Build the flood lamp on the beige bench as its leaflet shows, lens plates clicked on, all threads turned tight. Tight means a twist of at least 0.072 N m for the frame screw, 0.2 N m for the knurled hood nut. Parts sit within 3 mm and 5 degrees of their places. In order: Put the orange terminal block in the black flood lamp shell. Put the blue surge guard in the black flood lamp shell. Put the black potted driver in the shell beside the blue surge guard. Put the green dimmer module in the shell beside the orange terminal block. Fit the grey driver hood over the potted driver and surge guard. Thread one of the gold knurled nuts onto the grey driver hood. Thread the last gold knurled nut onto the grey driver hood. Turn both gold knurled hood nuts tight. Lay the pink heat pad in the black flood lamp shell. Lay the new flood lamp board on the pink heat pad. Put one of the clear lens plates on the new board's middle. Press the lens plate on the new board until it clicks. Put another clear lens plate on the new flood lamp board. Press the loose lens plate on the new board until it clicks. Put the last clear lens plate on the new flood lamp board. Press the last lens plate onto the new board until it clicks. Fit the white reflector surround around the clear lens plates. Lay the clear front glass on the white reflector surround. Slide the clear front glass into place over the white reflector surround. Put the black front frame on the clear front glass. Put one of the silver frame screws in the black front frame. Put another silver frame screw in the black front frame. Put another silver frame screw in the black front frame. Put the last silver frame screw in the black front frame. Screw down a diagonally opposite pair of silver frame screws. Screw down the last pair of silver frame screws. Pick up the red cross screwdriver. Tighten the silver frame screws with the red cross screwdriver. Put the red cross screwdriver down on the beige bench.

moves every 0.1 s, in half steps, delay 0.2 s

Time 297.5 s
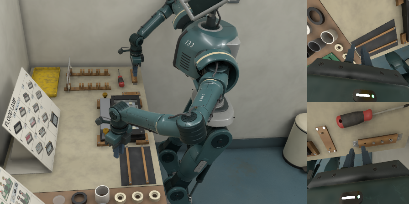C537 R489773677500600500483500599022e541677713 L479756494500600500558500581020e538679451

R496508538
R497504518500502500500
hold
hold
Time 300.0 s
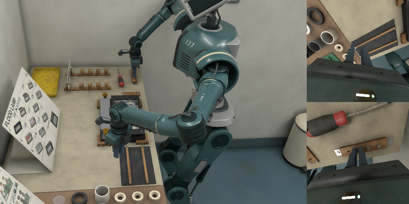C537 R489783686500600500488500599008e540679713 L479756494500600500558500581020e538679451

R501422490
R495432455500494500500
R490454419500488500500
R486474395500484500500
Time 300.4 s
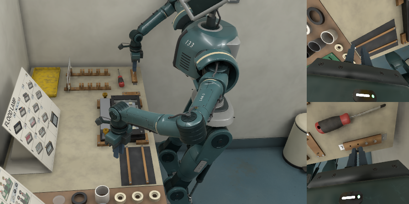C537 R488769685500600500488500599008e545674714 L479756494500600500558500581020e538679451

R485484389498482499500
R486490387498484499500e424534480
R486490385500484500500e418534475
R486488385500482500500e411530467
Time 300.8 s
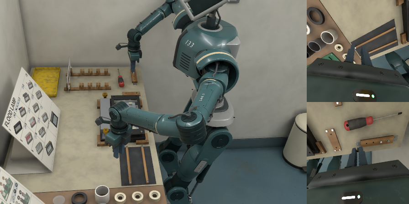C537 R486764664500600500476500597008e534680711 L479756494500600500558500581020e538679451

R488490385498482499500
R486490387498484499500
R486492385500484500500
R486490387500484500500
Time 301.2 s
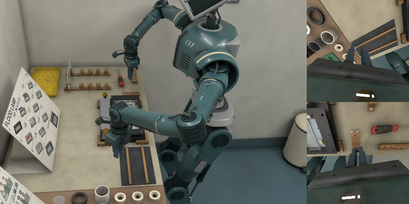C537 R484761640500600500464500593008e515687703 L479756494500600500558500581020e538679451

R486488387500482500500
R488488387498482499500e419520413
R488490387498484499500e425514406
R488490387500484500500
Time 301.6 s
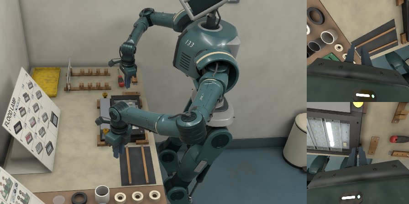C537 R481759616500600500453500588008e498693686 L479756494500600500558500581020e538679451

R488490387500482500500
R486490387498482501500
R486492387498484501500
R488498387500484500500
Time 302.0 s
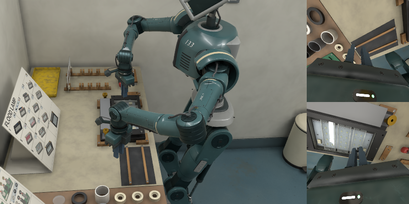C537 R479757593500600501443500582008e485696665 L479756494500600500558500581020e538679451

R488508387500484500500e475504388
R487518389498484499500e485504391
R487522391498484501500
R488526396499484502500
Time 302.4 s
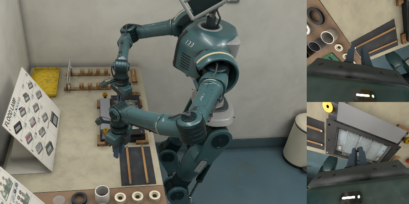C537 R476758569501600500434500575008e480697642 L479756494500600500558500581020e538679451

R490530404499484502500
R492536436
R495538472498496501500
R497528495
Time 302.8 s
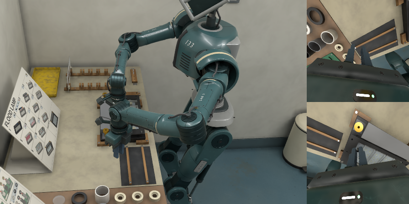C537 R474763549500600501426500567008e482700622 L479756494500600500558500581020e538679451

hold
R498502499
hold
R500500500
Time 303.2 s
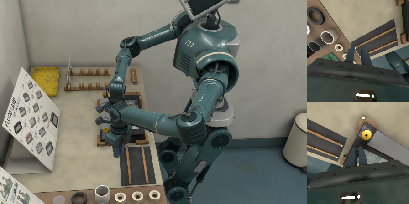C537 R474768547500600500425500566008e483702621 L479756494500600500558500581020e538679451

hold
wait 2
R502506499
R502510499
R502508499
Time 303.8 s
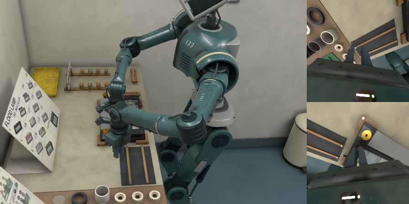C537 R474768547500600499425500566008e483702621 L479756494500600500558500581020e538679451

hold
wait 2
R500504500
R500508500502500499500
R500510500
